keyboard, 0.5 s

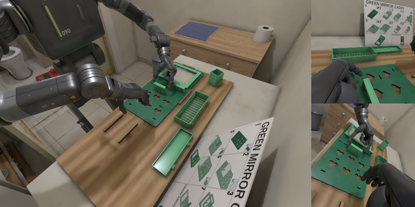R -113 447 397, 0 100 0, 73 0 69, 65, tips 15 7 124, 21 87 126, 4 87 125, -13 86 122, -27 88 110. L 3 509 597, -43 71 -56, -78 3 63, 57, tips 15 3 125, 15 -94 125, 6 -43 72, -10 -41 63, -21 -39 56. Base. Camera 1440, -4 74 67, 100 6 0

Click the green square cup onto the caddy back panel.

R> x1 L> d8 r27 w11 x2 ring 0 0 2 little -1 0 3
